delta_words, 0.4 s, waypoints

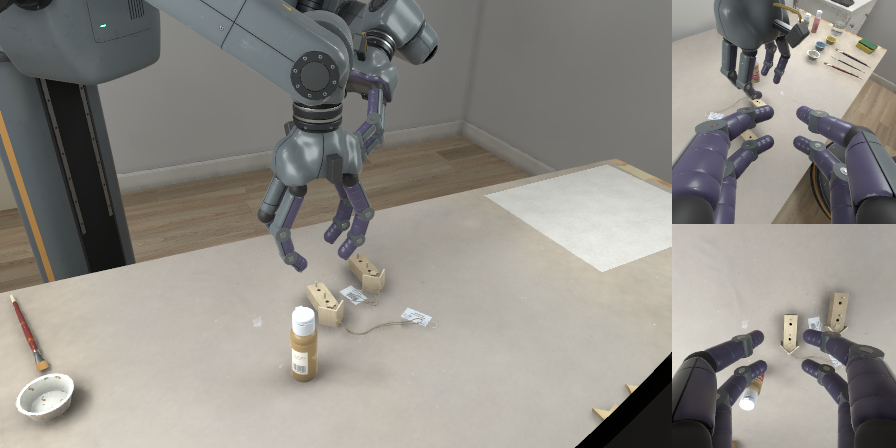R -19 409 610, -1 100 0, 89 1 46, 48, tips 22 -34 176, 22 33 176, -22 33 176, -22 -33 176. L 1 332 777, -38 64 -67, -90 -9 42, 28, tips 22 24 176, 22 -22 176, -22 -23 176, -22 23 176. Camera 525, 1 52 85, 100 -2 0

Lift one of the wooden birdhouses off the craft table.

R right 11 down 35 away 11 cw 2 tipright 1 open 1t500500500i500500500m500501500r500499500 L left 6 down 9 near 8 tipnear 6 cw 9 tipright 2 open 2t500501500i500498501m500498501r500502500
